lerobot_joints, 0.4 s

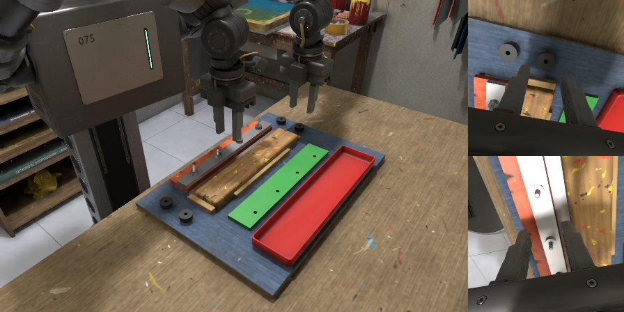R joints 129 -15 -111 98 -53 33 -72, 399 94 88, 0 -1 -100, 99 15 0, 37. L joints 129 44 -119 125 -74 22 86, 434 303 87, 0 0 -100, 99 15 0, 37. Torso joints 557. Camera 904 -339 507, -60 54 -59, 67 74 -2
{"right_j1.pos": 129.4, "right_j2.pos": -14.8, "right_j3.pos": -110.6, "right_j4.pos": 98.1, "right_j5.pos": -53.1, "right_j6.pos": 33.4, "right_j7.pos": -71.6, "right_grip.pos": 33, "left_j1.pos": 129.0, "left_j2.pos": 44.1, "left_j3.pos": -118.5, "left_j4.pos": 125.5, "left_j5.pos": -74.1, "left_j6.pos": 22.0, "left_j7.pos": 86.2, "left_grip.pos": 34, "t1.pos": 557.2}

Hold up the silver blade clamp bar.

{"right_j1.pos": 129.3, "right_j2.pos": -15.1, "right_j3.pos": -110.4, "right_j4.pos": 97.9, "right_j5.pos": -53.1, "right_j6.pos": 33.3, "right_j7.pos": -71.5, "right_grip.pos": 33, "left_j1.pos": 129.0, "left_j2.pos": 44.1, "left_j3.pos": -118.5, "left_j4.pos": 125.5, "left_j5.pos": -74.1, "left_j6.pos": 22.0, "left_j7.pos": 86.2, "left_grip.pos": 34, "t1.pos": 557.2}
